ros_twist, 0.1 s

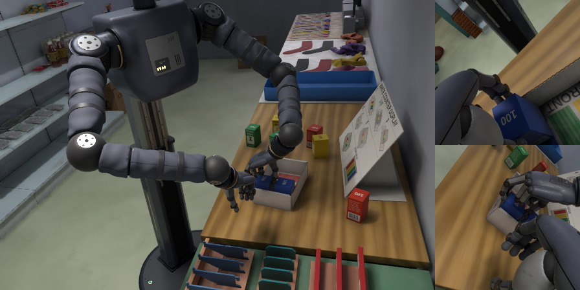R 454 -53 131, 5 7 -100, -36 93 5, 39, tips 15 19 124, 21 74 125, 4 74 125, -12 74 122, -21 38 54. L 392 121 87, 1 -1 -100, 93 36 1, 54, tips 15 -12 124, 24 -81 125, 6 -81 126, -10 -42 56, -22 -42 51. Base. Camera 1106 -624 825, -68 54 -49, 67 74 -12

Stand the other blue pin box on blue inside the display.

right_twist: {linear: {x: 0.000, y: 0.000, z: 0.000}, angular: {x: 0.00, y: 0.00, z: 0.00}}
right_gripper: {position: 0.039}
right_thumb: {thumb_x: 0.000, thumb_y: 0.000, thumb_z: 0.000}
right_index: {index_x: 0.000, index_y: 0.000, index_z: 0.000}
right_middle: {middle_x: 0.000, middle_y: 0.000, middle_z: 0.000}
right_ring: {ring_x: 0.000, ring_y: 0.000, ring_z: 0.000}
right_little: {little_x: 0.000, little_y: 0.000, little_z: 0.000}
left_twist: {linear: {x: 0.000, y: -0.002, z: 0.011}, angular: {x: 0.00, y: 0.00, z: 0.00}}
left_gripper: {position: 0.059}
left_thumb: {thumb_x: -0.001, thumb_y: 0.012, thumb_z: 0.000}
left_index: {index_x: 0.000, index_y: -0.011, index_z: 0.000}
left_middle: {middle_x: 0.001, middle_y: -0.012, middle_z: 0.000}
left_ring: {ring_x: 0.000, ring_y: 0.000, ring_z: 0.000}
left_little: {little_x: 0.000, little_y: 0.000, little_z: 0.000}
cmd_vel: {linear: {x: 0.000, y: 0.000}, angular: {z: 0.00}}
